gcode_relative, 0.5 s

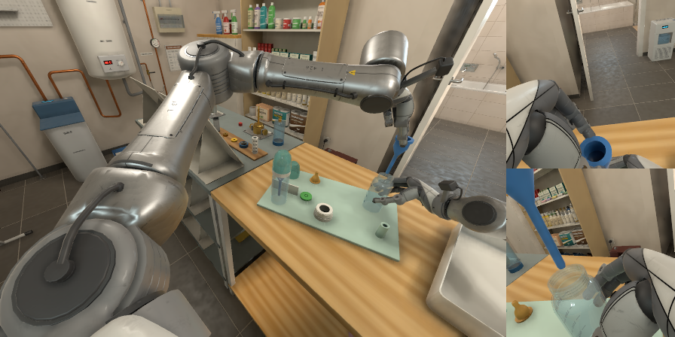R 723 62 79, -13 80 -58, 99 17 2, 49, tips 13 18 134, 26 83 136, 7 84 135, -11 81 131. L 726 66 270, 5 -42 -91, -99 -13 0, 21, tips 14 -24 134, 16 -73 135, 7 -48 67, -11 -47 60. Base. Camera 122 58 500, 61 54 -58, 66 -75 0

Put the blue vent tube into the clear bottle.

T1 G91 G1 X0.0 Y0.0 Z0.0 A0.0 B0.0 C0.0 S34.2
T2 G91 G1 X-1.6 Y0.8 Z-73.5 A-0.6 B-0.5 C0.0 S5.5
T2 M100 (thumb) -1.2 0.4 0.1
